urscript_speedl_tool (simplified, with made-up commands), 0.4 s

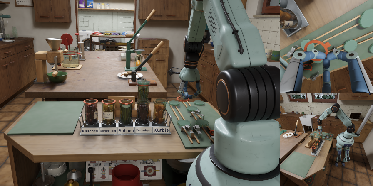R 233 351 1040, 0 100 1, 79 0 61, 4, tips 0 -11 133, 8 5 132, -8 5 132. Base. Camera 465, 1 30 95, 100 -3 0

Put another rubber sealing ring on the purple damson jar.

speedl(in_tool([0.067, -0.150, -0.089, 0.12, 0.07, -1.86]), a=5)
rq_move(255)
set_thumb([0.000, 0.001, -0.003])
set_index([0.001, -0.003, -0.003])
set_middle([-0.003, -0.004, -0.001])
set_base([0.000, 0.000, 0.000])
